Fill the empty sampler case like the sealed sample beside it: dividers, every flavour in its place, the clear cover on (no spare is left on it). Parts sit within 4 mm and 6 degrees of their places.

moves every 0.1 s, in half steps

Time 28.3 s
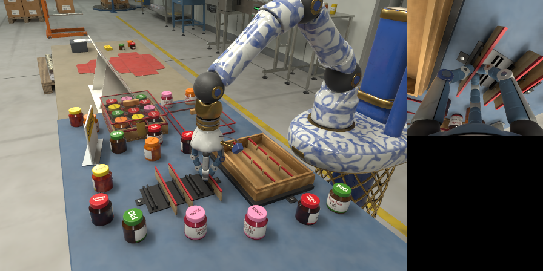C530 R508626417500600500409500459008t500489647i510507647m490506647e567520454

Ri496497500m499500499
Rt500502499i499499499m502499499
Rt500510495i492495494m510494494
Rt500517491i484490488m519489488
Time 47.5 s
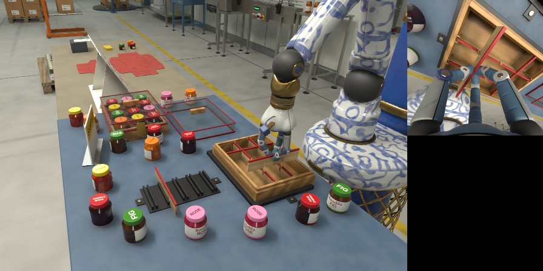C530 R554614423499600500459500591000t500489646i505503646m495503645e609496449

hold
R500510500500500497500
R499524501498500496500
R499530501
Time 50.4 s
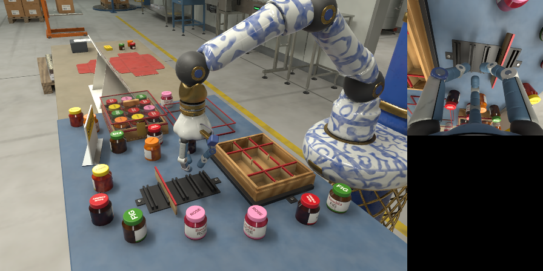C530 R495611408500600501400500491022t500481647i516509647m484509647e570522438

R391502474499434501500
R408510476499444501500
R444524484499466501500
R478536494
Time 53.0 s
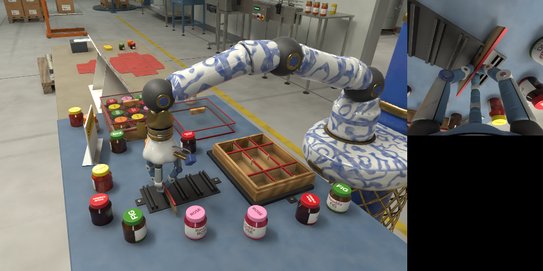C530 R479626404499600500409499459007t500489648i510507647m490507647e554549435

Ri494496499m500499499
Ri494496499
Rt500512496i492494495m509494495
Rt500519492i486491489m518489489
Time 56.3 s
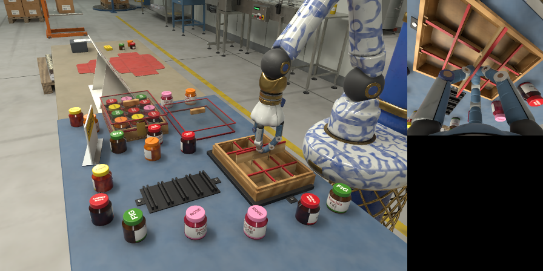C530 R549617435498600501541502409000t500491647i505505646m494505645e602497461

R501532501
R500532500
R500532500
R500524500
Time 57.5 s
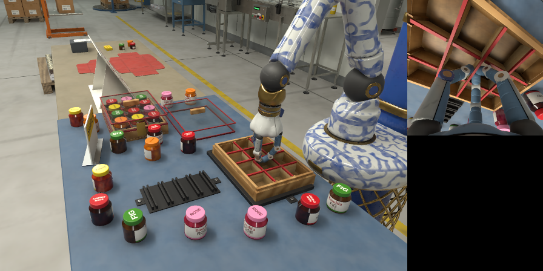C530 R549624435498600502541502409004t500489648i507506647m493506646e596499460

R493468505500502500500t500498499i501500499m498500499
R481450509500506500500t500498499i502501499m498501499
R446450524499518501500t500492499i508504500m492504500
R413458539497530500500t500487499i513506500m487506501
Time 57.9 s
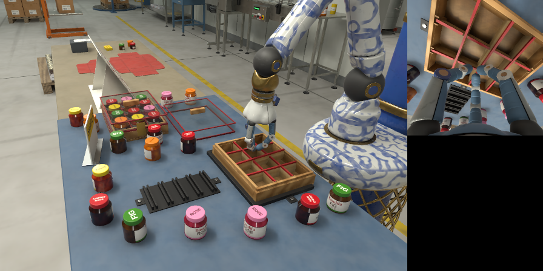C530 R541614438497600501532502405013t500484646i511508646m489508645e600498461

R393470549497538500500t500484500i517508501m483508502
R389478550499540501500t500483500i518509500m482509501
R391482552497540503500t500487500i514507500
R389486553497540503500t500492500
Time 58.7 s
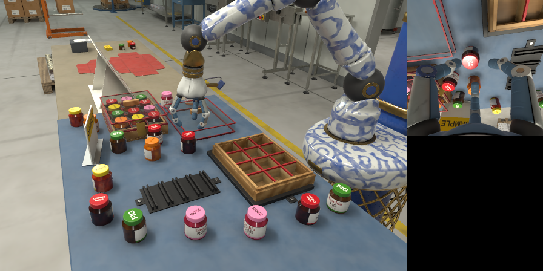C530 R493606460496600499473498404058t500463646i532518646m468518646e573513467

R388488549500538506500
R388490549500538506500
R395494547500538506500
R404502543499534504500
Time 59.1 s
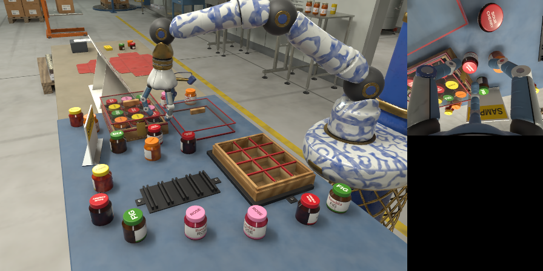C530 R470604471494600500448497415058t500463646i532518646m468518646e557531469

R439520525500520503500
R473536508500508503500
R496530499
R500518500
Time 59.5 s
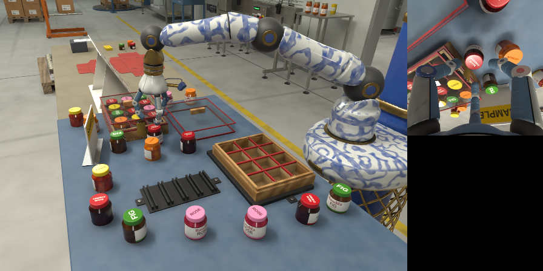C530 R465610473493600500443496418058t500463646i532518646m468518646e550543470

R500508500
hold
hold
hold
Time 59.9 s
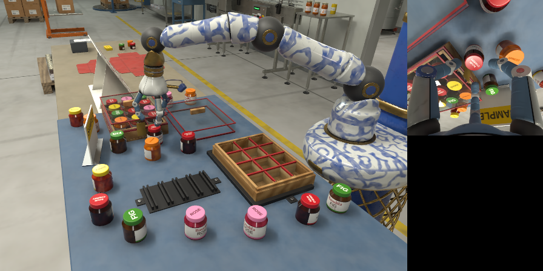C530 R465611473493600500443496418058t500463646i532518646m468518646e550543470

R499518501t500502500i499499500m502499500
R497534503i498499500
R499540501t500508498i490494497m511494497
R501534501t500501500i499500500m501500500
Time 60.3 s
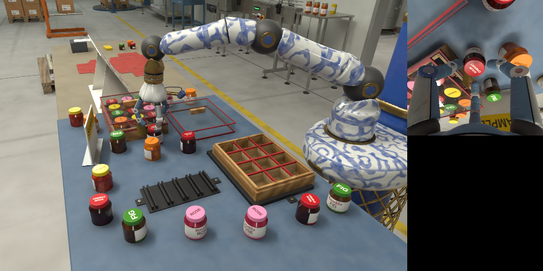C530 R465617473493600500443496418047t500467646i527516645m473516645e550544470

R501522501t500508499i491495498m509495498
R500512500t500499501i503502501m497502501
Rt500499501i503501501m497501501
R500500500t500496501
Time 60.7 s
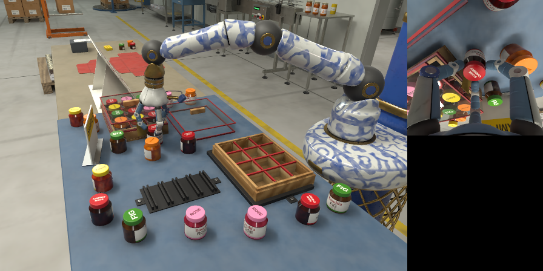C530 R465620473493600500443496418048t500468646i528516646m473516646e549545470

hold
Rt500499500
Rt500503500i498499500m502499500
Rt500505500i496498500m504498500
Rt500505500
Rt500505500i496498500m504498500
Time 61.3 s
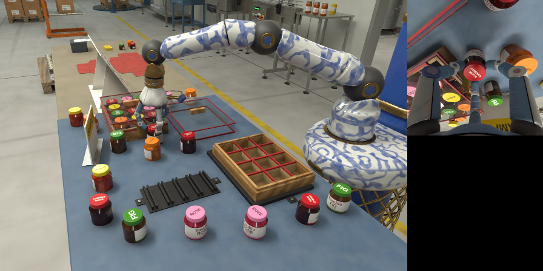C530 R465620473493600500443496418044t500470647i526515646m474515646e549545470

Rt500500499i496498500m504498500
Rt500499500m504498500
Rt500502500i499500500m501500500
Rt500509498i493496497m508496497
Rt500514495i486492494m515492493
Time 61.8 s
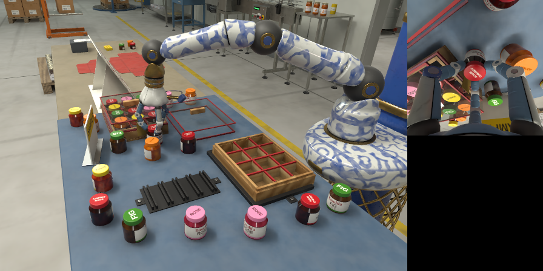C530 R465620473493600500443496418040t500472647i524514646m476514647e549545470

Rt500516494i481489491m519488490
R500494500
R500470500
R504442498500498500500m518489491
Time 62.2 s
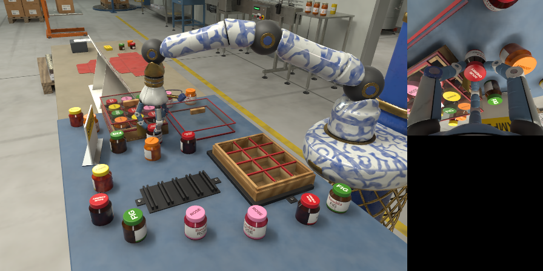C530 R465619473493600500443496418037t500473646i523513646m477514646e550544470

R519416488500490500500
R537404474500480500500
R562416459500468500500
R580438445500458500500
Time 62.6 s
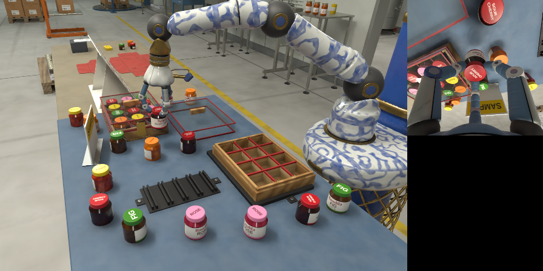C530 R470602469492600499452496413037t500473646i523513646m477514646e558529469

R592464438501452499500
R597480432500448497500
R599492430500446497500
R600496432500446497500
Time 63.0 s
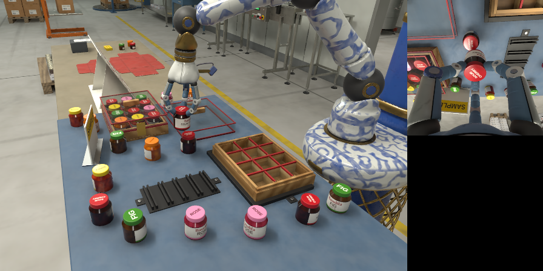C530 R492595454493600497490496401037t500473646i523513646m477514646e575511466

R600498432500446497500t500515494i482491491
R597500432499448499500
R596500433499448499500
R598500435500448497500
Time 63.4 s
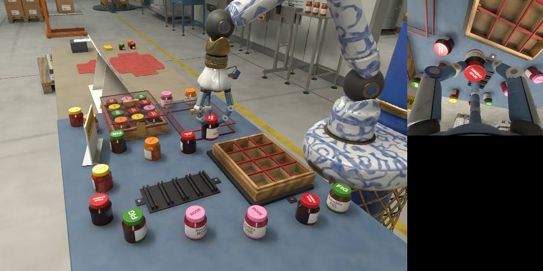C530 R513595440494600495529497404037t500473646i522513646m477513646e590502464

R596502433500446497500
R593508433500448497500
R585522439500454497500
R569534452499464499500
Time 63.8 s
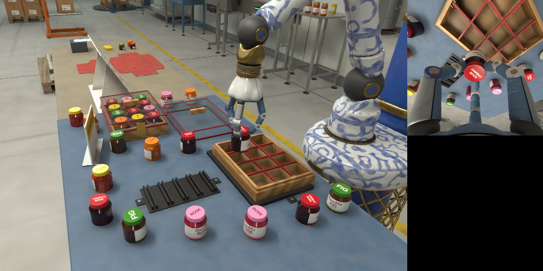C530 R531596428496600494559497420037t500473646i522513646m477513646e600497462

R538540473499478499500
R514538491
R501528499
R500514500
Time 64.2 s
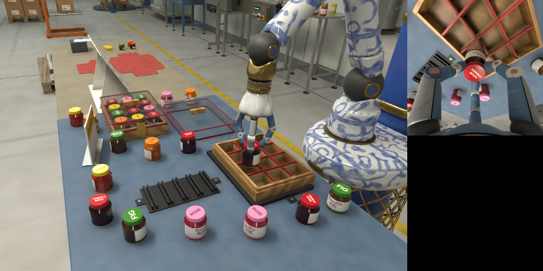C530 R539605423498600493570496428037t500473646i522513646m477513646e599498461

R500504500
hold
hold
hold
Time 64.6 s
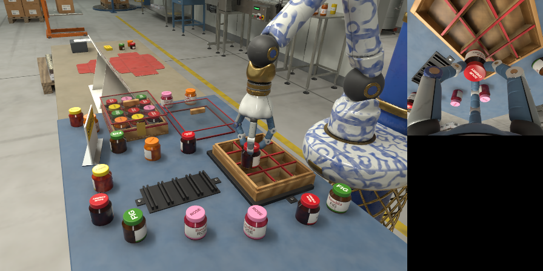C530 R539606423498600493570496428037t500473646i522513646m477513646e598498461

R500510503501500501500
R500522503503500503500i482491492m518490492
R500530503504500501500
R500534500
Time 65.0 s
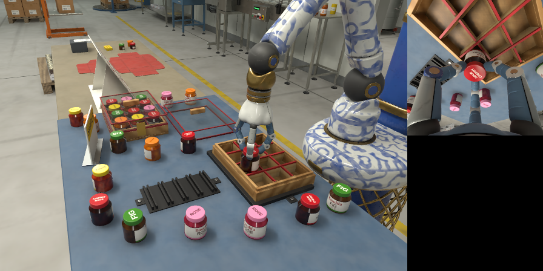C530 R539610423497600495570498428037t500473646i522514646m477514646e596499460

R500534500
R501532501
R501522501
R500512500
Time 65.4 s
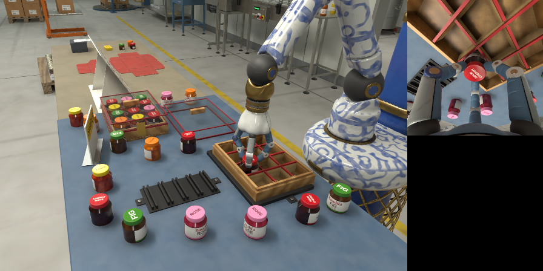C530 R539617423497600495570498428037t500474646i522514646m477514646e592501459

hold
hold
hold
Rt500511495i487493494m514493494
R500496500t500504499i495498499m505497499
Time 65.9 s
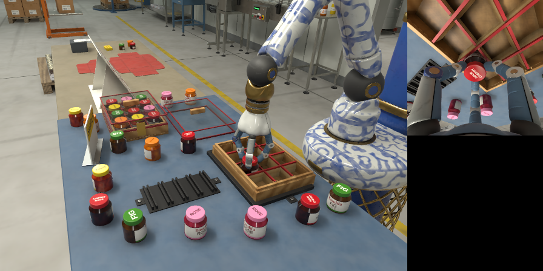C530 R538618423497600495570499428037t500474646i522514646m477514646e591501459

R500492500t500499500i501500500m499500500
R499486499t500498500i501500500m499500500
R497468494500504500500t500498500i501501500m499501500
R489452485500508500500t500498500i502501500m498501500
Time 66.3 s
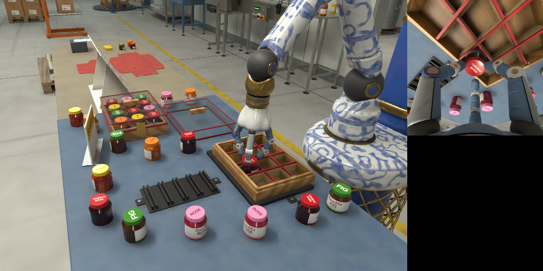C530 R538614423497600495569499427041t500471646i524514646m476515646e593500460

R467454456500520500500t500495500i505503500m495503500
R443464426501534499500t500493500i507504500m493504500
R429478408503540497500t500494500i506503500
R428484404504544498500t500496500
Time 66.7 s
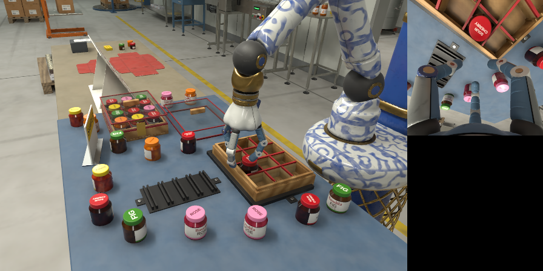C530 R526606406498600497548499412055t500464646i530518646m469518647e587504453

R428488404503544500500
R428492404500544500500i501500500m499500500
R428496404500544500500
R428498404500542500500
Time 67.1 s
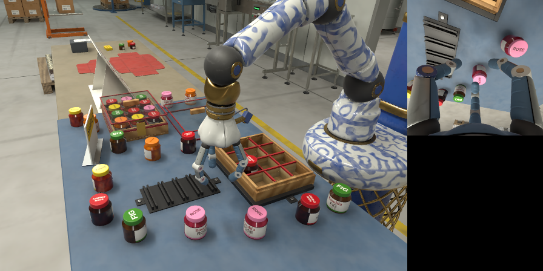C530 R511604386499600500517500401057t500463646i531518646m468519647e574518438

R431502410500540500500
R440510421500536500500
R464526454499522501500
R487538485
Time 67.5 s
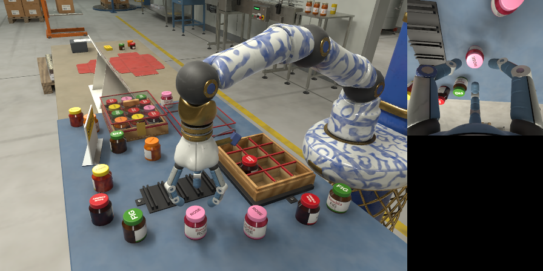C530 R501608372500600500496500400058t500463646i531518646m468519647e565540424

R497528500
R499514501
R500506500
hold
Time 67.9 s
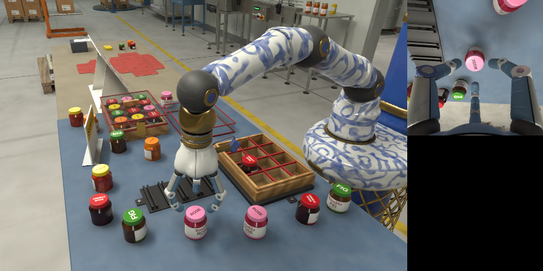C530 R501611373499600500496500400058t500463646i531518646m468519647e564540424

hold
R500518500m501499500
R499536501t500505499i494497499m506496499
R499540501t500502500i499499500m502499500
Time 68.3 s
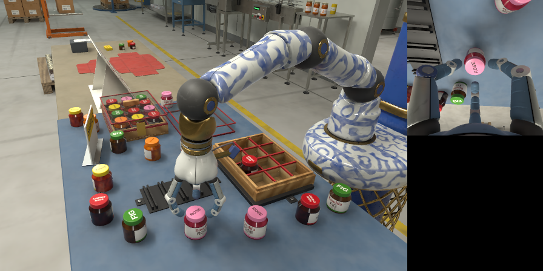C530 R501616373499600500496500400053t500465646i529517646m471517646e564541424

R497534500t500503499i496498499m504498499
R500524500t500508498i490494497m511494497
R500512500t500501500i498499500m502499500
Rt500506499i493496498m507496498
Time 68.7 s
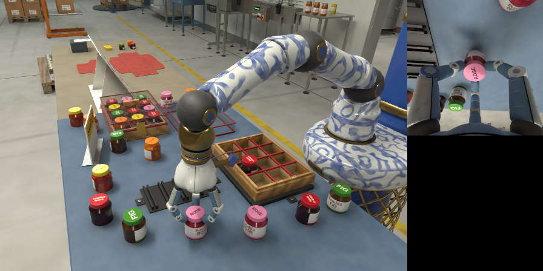C530 R501620373499600500496500400041t500470645i524514645m477513645e563543424

R500500500t500496502i506503502m494504502
hold
R500500500i507504503m493504502
Rt500502500i499499501m502499500
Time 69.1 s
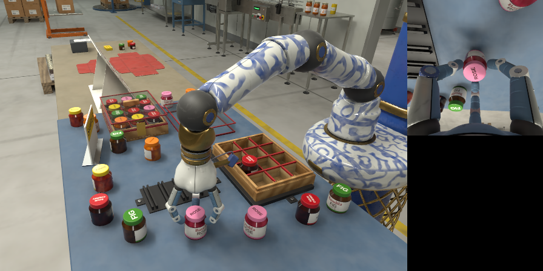C530 R501620373499600500496500400052t500467647i530517647m471517647e563543424

Rt500505500i496498500m504497500
Rt500505500i494497499
Rt500505500i494497499m504497500
Rt500500499i495497500m504497500
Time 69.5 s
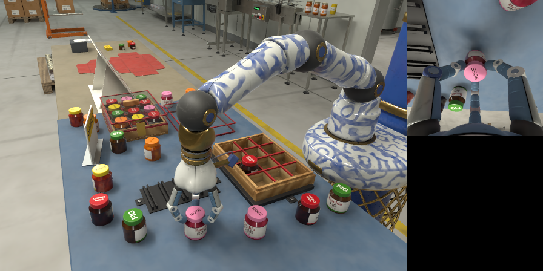C530 R501620373499600500496500400041t500471647i525515647m475514647e563543424

Rt500499500i500499500m505498500
Rt500504499i497498499m504498499
Rt500511497i490494496m510495496
Rt500514496i485492494m513493494
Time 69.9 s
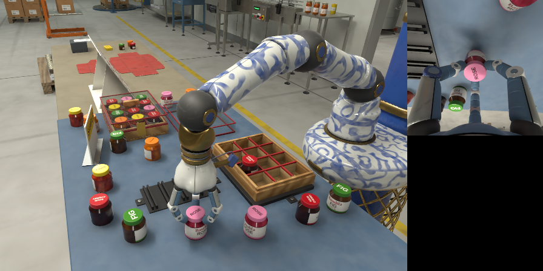C530 R501620373499600500496500400038t500472647i524514647m478513647e563543424

hold
R501494501i486492494
R504474504500498500500m512492494
R513450509500492500500
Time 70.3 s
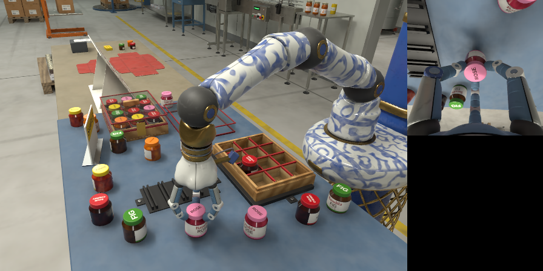C530 R501618373499600500497500400037t500473647i523514647m478513647e563541424

R539440528501476499500i486490493m513492493
R567444551501458499500
R587454565500448500500t500513495i484489493m515491493
R594464569499444499500t500515494i482489491m517490492
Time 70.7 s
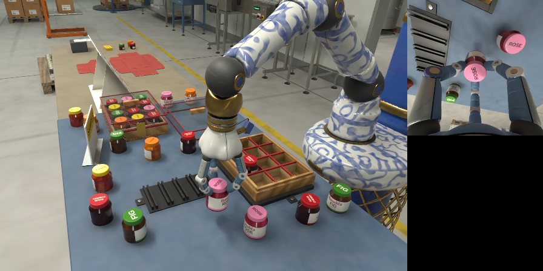C530 R513607382499600500523500403037t500473647i523514646m478512646e572522434

R595474571501440499500t500516493m518490491
R595478571503440497500i481488491
R597480569503440497500
R595482571501442499500
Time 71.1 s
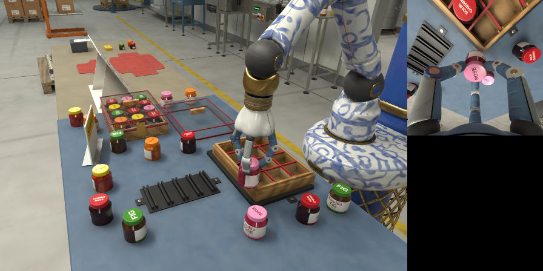C530 R536602398499600499566501425037t500474646i523514646m478513646e587505448

R595484571501442499500
R594486569503442497500
R585494561503446497500
R572504552501456496500
